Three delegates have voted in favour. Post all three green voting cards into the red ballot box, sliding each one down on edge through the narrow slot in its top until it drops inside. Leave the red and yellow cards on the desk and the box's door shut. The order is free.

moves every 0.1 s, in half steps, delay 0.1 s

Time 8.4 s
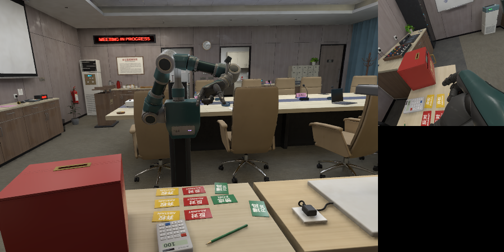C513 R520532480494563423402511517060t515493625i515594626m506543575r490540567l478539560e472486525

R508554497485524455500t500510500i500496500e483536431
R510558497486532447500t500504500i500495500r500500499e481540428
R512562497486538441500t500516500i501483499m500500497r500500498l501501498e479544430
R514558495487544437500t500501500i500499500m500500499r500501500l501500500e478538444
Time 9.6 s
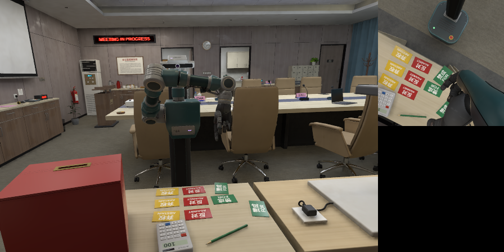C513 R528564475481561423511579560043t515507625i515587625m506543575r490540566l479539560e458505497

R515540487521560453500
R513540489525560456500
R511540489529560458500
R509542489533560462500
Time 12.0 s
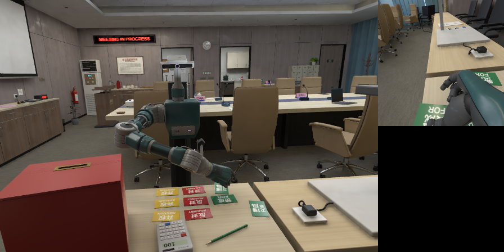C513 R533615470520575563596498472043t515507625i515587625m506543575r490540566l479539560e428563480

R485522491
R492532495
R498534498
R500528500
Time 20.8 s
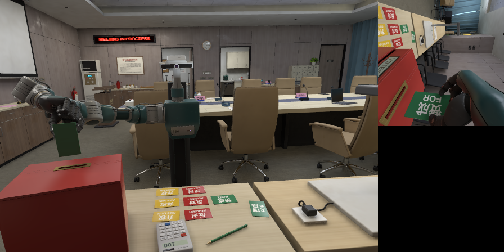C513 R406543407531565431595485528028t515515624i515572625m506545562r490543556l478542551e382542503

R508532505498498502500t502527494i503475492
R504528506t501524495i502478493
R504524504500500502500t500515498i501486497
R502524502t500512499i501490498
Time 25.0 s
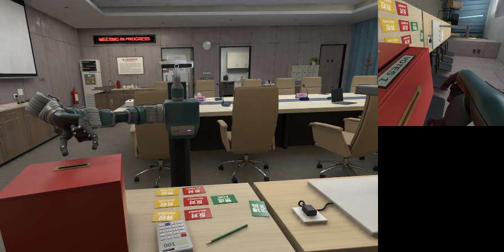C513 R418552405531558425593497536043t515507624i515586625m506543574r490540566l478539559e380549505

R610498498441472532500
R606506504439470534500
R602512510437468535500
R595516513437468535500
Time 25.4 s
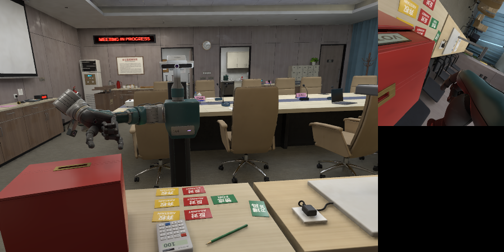C513 R442551403539529412578540548042t515507624i515586625m506543574r490540566l478539559e381551503

R591520519439468536500
R585522520439466538500
R580524524439464540500e507514492
R578526524439464540500e504508494
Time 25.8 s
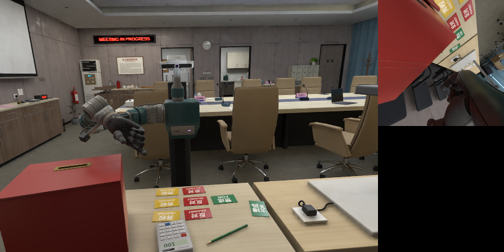C513 R460554407555504417551577538042t515507624i515586625m506543574r490540566l478539559e382555502

R574526528439464540500
R570526527441464540500
R568528529441464540500
R568530531441464540500
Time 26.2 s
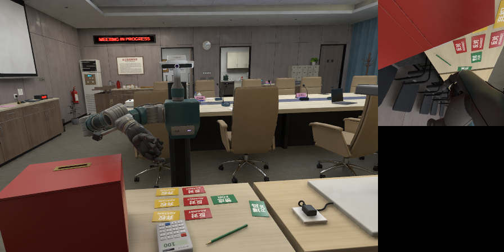C513 R475559412576491435520598509042t515507624i515586625m506543574r490540566l478539559e384557501

R566530533443464542500
R564530535443462542500
R561532537443462542500
R561534539445462542500
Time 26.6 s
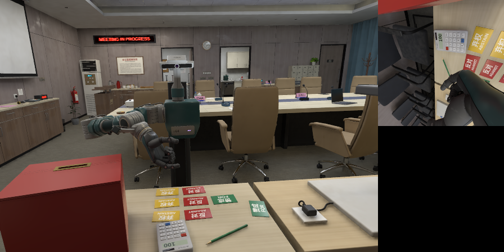C513 R487565419591493458496597476042t515507624i515586625m506543574r490540566l478539559e387559498

R559534540445462544500
R561534541445460544500
R559540544445460544500
R559544546447460544500
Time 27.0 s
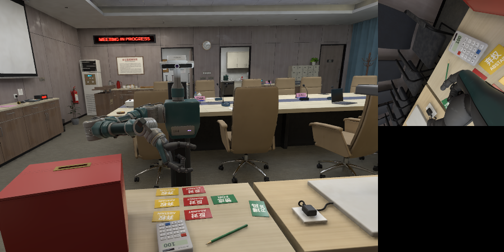C513 R501574428598515487480572433042t515507624i515586625m506543574r490540566l478539559e391559495

R557546548449460544500e525492482
R556550550449460544500e530490480
R556560554449460544500
R554568554451460544500
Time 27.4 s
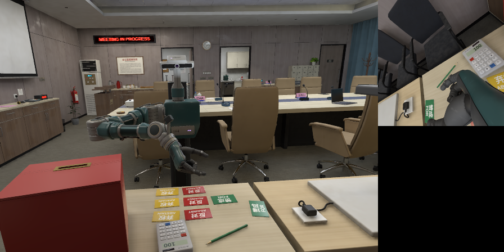C513 R511584437592540502484541410042t515507624i515586625m506543574r490540566l478539559e397558491

R550576554455462543500
R542582549459464539500
R533584541465470534500
R524580528472476526500e529522488
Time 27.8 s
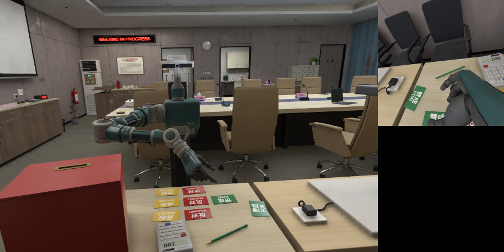C513 R520601448574567508503509400042t515507624i515586625m506543574r490540566l478539559e405561487

R515568517481486517500e519526493
R507554511491492509500e514526497
R502532506498498504500e504518500
hold
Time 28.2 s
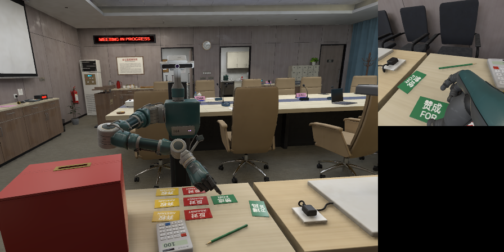C513 R522614450565575507512499401042t515507624i515586625m506543574r490540566l478539559e407566486

hold
hold
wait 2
R502500500
hold
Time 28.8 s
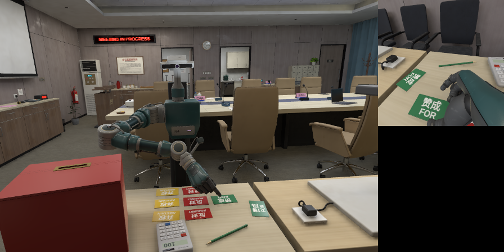C513 R522615451566575507511499401042t515507624i515586625m506543574r490540566l478539559e407566486

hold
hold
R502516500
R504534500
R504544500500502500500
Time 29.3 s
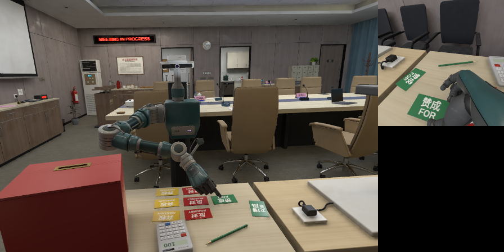C513 R522618450565575507512499401042t515507624i515586625m506543574r490540566l478539559e408568486

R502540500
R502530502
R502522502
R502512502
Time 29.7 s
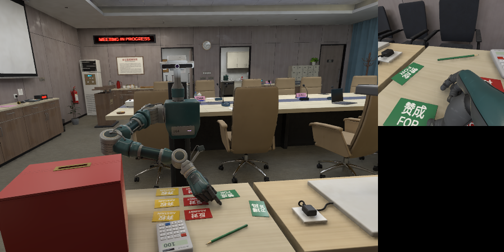C513 R522624450566575506511499401043t518507624i515586625m506543574r490540566l478539559e409573487

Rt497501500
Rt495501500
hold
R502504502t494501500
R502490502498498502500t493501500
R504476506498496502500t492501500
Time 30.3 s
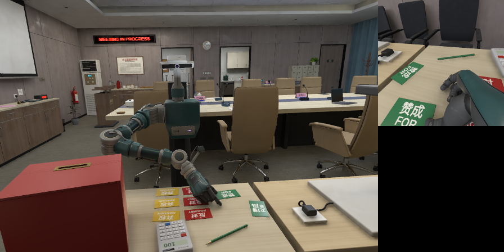C513 R522624450566575507511499401043t517507624i515586625m506543574r490540566l478539559e409572487

R511468519496494500500t493501500
R518470533498492500500t501500500
R521488542498492502500t503500500
R521508538498492502500e514502495
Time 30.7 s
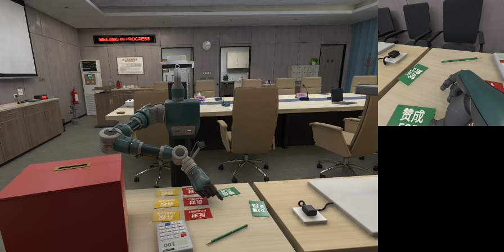C513 R524619454565575509515498401042t512508624i515586625m506543574r490540566l478539559e409570486

R518526529
R511530517500498500500
R503528508
R502520502
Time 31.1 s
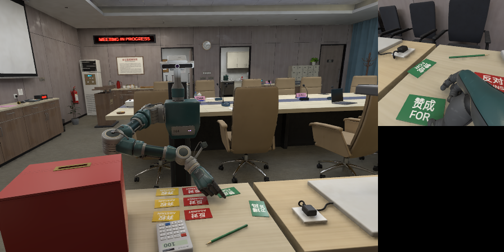C513 R527624459564576510518498402042t514508624i515586625m506543574r490540566l478539559e411573486

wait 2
Rt496500500
R502508502t495500500
Ri499499500
R502510502t494500500
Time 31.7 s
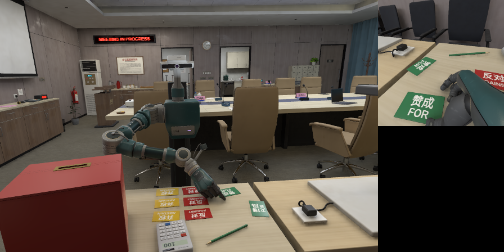C513 R527625459565575511519498402042t518507624i515586625m506543574r490540566l478539559e411574486

R502514502
Rt493500500
hold
Rt492501500
hold
Rt491501499
R504508504t490501499
R502500504
R502490504t490501499
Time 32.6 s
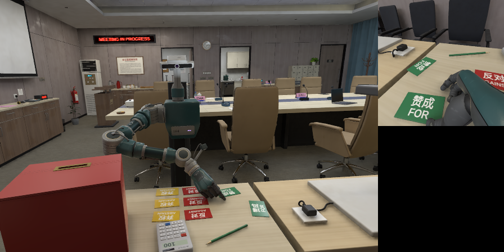C513 R527625459565575511518498402042t516508624i515586625m506543574r490540566l478539559e411574486

R500482502t491501499
R500476502
R500474502t501499501
R502476502t506499501
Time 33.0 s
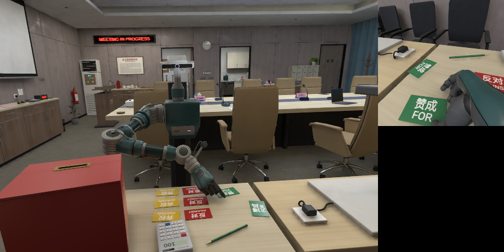C513 R527621459565576510518498402041t508508623i515586625m506543574r490540566l478539559e411571485

R502482502t507499501
R502490502
hold
hold
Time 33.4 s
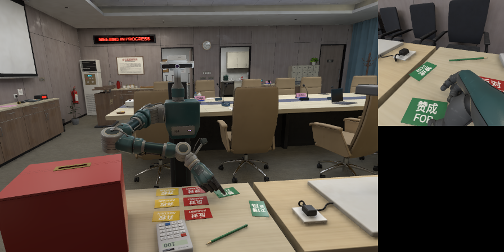C513 R527618459565576510518498402042t515507624i515586625m506543574r490540566l478539559e411570485

hold
R503502510500492500500
R505504516502486500500
R503514514502484500500
R502522506500484498500
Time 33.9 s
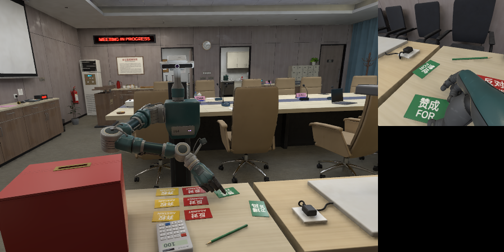C513 R527619462564576516526499403042t515507624i515586625m506543574r490540566l478539559e410568485

R502530504
R502528502500496500500
R502522504
R502516502
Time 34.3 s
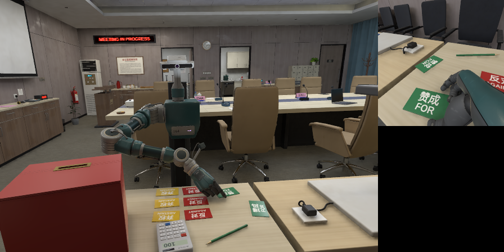C513 R527625462563575519530499405042t516507624i515586625m506543574r490540566l478539559e410571486

hold
Ri500501500
hold
Rt497501500
Rt497503500i500498500
Rt498508500i500492500
R504506502t498512500i500488500
hold
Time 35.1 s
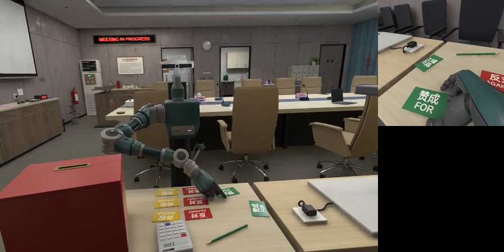C513 R527625462563575519530499405039t517509624i515583626m506543574r490540566l478539559e410571486

Rt497510500i499489500
R500506504t497509500i499495500
Rt498503500i500494500
Rt498499499i500497499
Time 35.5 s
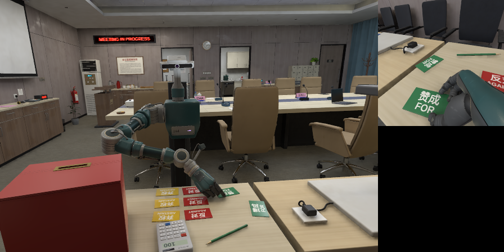C513 R528625462563575519530498405025t517519625i515575626m506543574r490540566l478539559e410572486

Rt499509498i501486497m500500499r500500499l501500499
Rt499519495i502477494m500500497r500500497l501500497
Rt500528493i503471491
Rm500500497r500500497
Rm500500497r500500497l501500498
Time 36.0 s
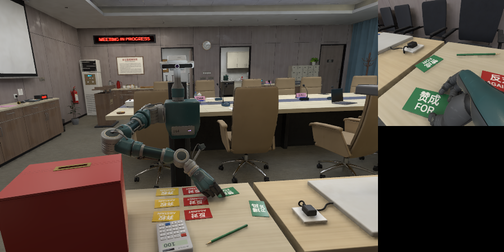C513 R528625462563575519530498405026t517517624i515574625m506543571r490540563l479539556e410572486

Rm500500497l501501498
Rm500500497r500500497l500500498
Rm500500497r500500497l500500498
hold
R500504502m500500497r500501497l500501498
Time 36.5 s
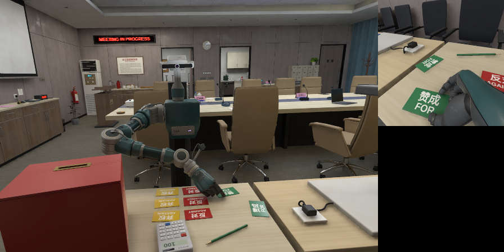C513 R528625462563575519530498405026t517517625i515574625m506544566r490540559l479540553e410572486

R500494502
R500478502e498474496
R498454500504504498500t500524494i503475493m500501498r499501499l500501499
R494436496510508495500t499516497i502483496l500501499
R485420491521518488500t499512498i502487498r500501499
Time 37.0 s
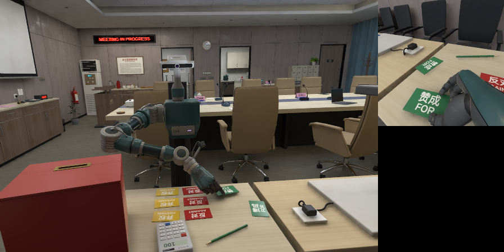C513 R527619462564574519529500404026t517517625i514573625m506544563r490541557l478541552e409566485

R477408482529526482500r500502499
R466402477538532477500m500501500e459458517
R458400471544536471500e452458523
R450404466551542468500
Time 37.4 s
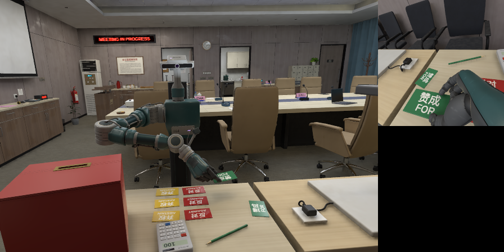C513 R522600457578560520511519402027t515517625i515573626m506545563r490543556l478542551e400557489

R446412466553544468500
R444422466553544468500
R442428466555542466500i502487497
R440434466555544466500
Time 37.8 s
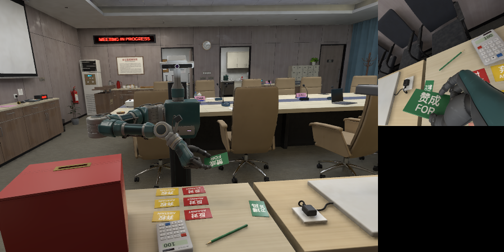C513 R509580449595530509490557419027t515517625i515573626m506545563r490543556l478542551e391555495

R440438466555544466500
R440442469555544466500t500514498i501486497e464488531
R440446469557544466500t500513498i501487497
R438448471557544466500
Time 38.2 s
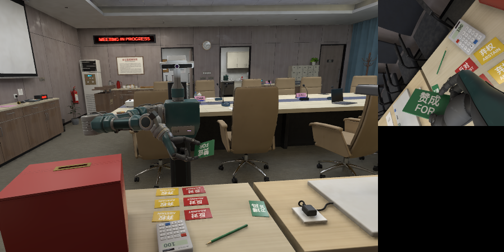C513 R498568442599509488486583447027t515517625i515573626m506545563r490543556l478542551e383552501

R438452471557544466500
R438452471557544466500
R438454471557542466500t501515498i502486497
R438454471557542466500
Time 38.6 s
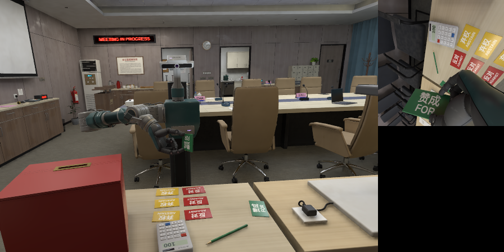C513 R485558435591496458498599487028t515516625i515573625m506545563r490543556l478542551e378551506

R436456473557544466500t501513498i502487497
R434454473557544466500t501514498i501486497
R432456473559542468500t501513498i501487497
R430458473559542468500e493478512
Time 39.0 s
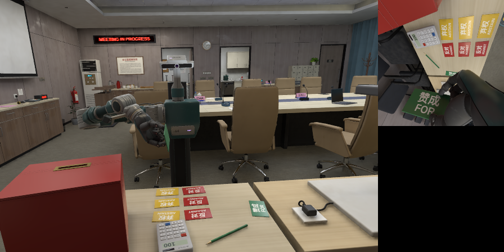C513 R470549428572498431524594523027t515516625i515573626m506545563r490543556l478542551e376548509

R428458473557542466500e495476510
R424458472557544466500
R422458472557542468500
R418458470557542468500
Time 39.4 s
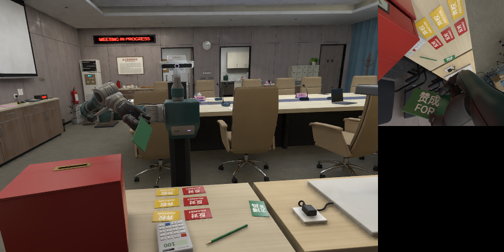C513 R453542421550516415555570546027t516516625i515573625m506545563r490543556l478542551e375543511

R414460470557540468500
R406462469557540468500
R402466471554540470500
R396470472550538472500
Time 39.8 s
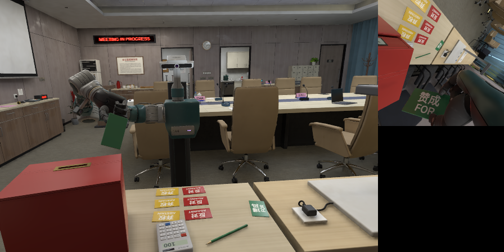C513 R434535415532541415581534547027t516516625i515573625m506545563r490543556l478542551e377539510

R394478474546534473500t500516497i501484496
R401490479540528479500t500514497i501487497
R415504486531522484500t501516497i502484496
R438518491519514491500t501519496i503482495
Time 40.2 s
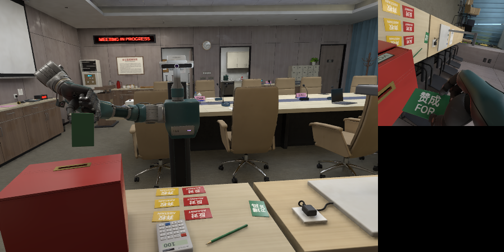C513 R410533410523563426595503533028t515516624i515573625m506545563r490543556l478542551e382535506

R460528497508508497500t501517497i502484496
R482522501t500513498i501487497
hold
R504500502
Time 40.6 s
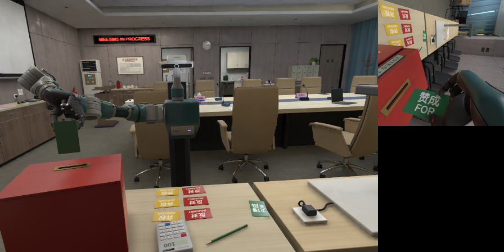C513 R404537409522566428596500529028t515516625i515572625m506545563r490543556l478542551e381536506

hold
hold
hold
R508512499500500498500
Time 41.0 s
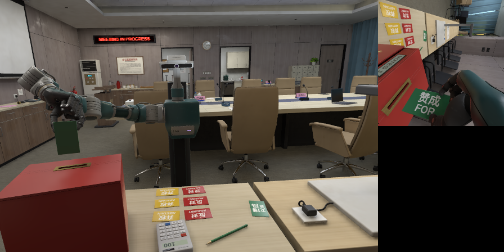C513 R405538409522566428596500529028t515516625i515572625m506545563r490543556l478542551e381536506

R512526495
R511536493502500496500
R508534497
R506532500
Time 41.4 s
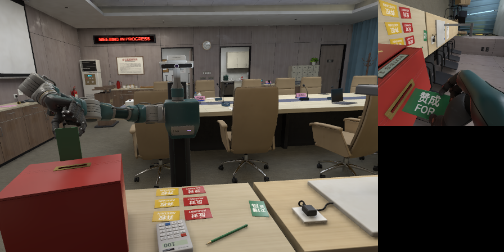C513 R406544407523566429596498529028t515516625i515572625m506545563r490543556l478542551e380540506

R504528502
R502530504
R502536502
R502544502500500498500e489516511
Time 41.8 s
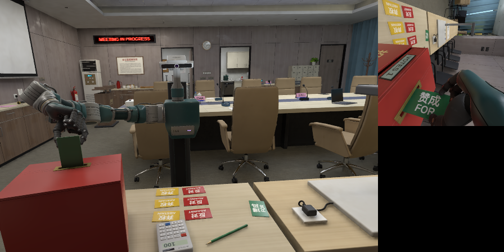C513 R407551408523566429596498529028t515516625i515572625m506545563r490543556l478542551e378543507

R502548502e489520511
R502544504
R504538504
R502524502
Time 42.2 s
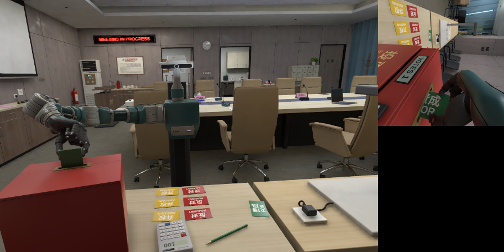C513 R407560408524566429596497529028t515516625i515572625m506545563r490543556l478542551e376547509

R502514502
R502504502
hold
hold
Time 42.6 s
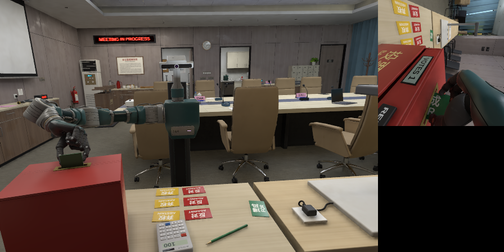C513 R407562408524566429596497529028t515516625i515572625m506545563r490543556l478542551e376548509

hold
hold
hold
R504498504
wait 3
Rt500511498i501490498m500499501r500500501
Rt500504500i500499500m500499505r500499502l501498502
Rt500495500i500510500m500497508r500499505l500499505
Rt500491500i500513500m500500507r500498505l500498505
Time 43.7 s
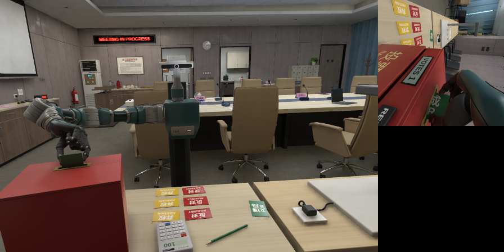C513 R407562408524566429596497529027t515517625i515574625m506544567r490542558l479540553e376548510

Ri500513500m500500506r500499504l500499504
Ri500506500m500501504l500500502
Rm500500503r500500502l501500502
Rr500500502
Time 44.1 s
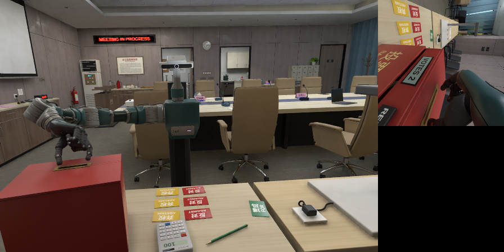C513 R407562408524566429596497529042t515507624i515586625m506544574r490541562l478540557e376548510

Rr500500502l500500502
Rr500500502l500500502
hold
Rr500499501
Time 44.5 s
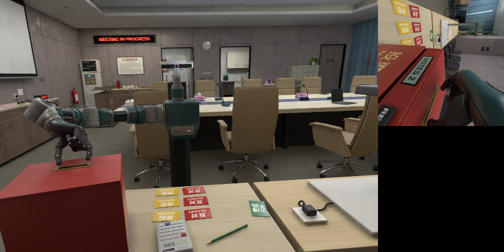C513 R407562408524566429596497529043t515507624i515586625m506544574r490541565l478539560e376548510

Rr500499501
hold
R508488505t500495500i500506500
R518468505t500491500i500509500
R539454509502502500500
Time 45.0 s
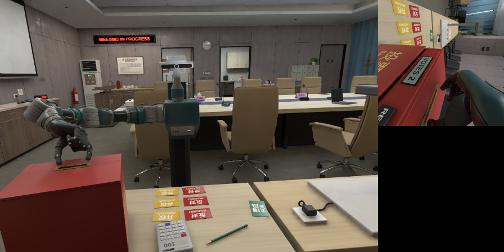C513 R407561408524566429596497529047t515505625i515589626m506544574r490540566l478539560e376547510

R567452513508504499500
R595460517516506495500
R617470519523510492500
R631482522527512490500
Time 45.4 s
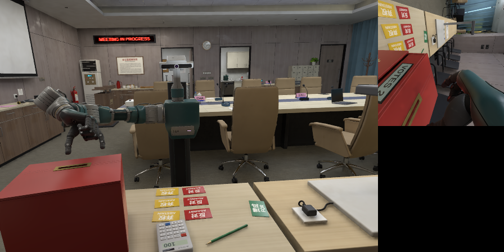C513 R422552410523571433596493526056t515498624i515595626m506544574r490540566l478539560e378543507

R635492522529512488500
R637498522533514488500e534476470
R635504520535516489500
R635510520537516489500
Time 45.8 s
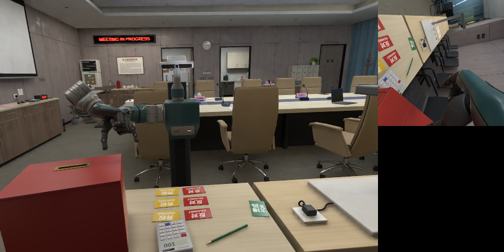C513 R449551414523582447597481513056t515498624i515595626m506544574r490540566l478539560e385538502

R635518520539518487500
R633520520541520487500
R633524520543520487500
R631528518543520489500
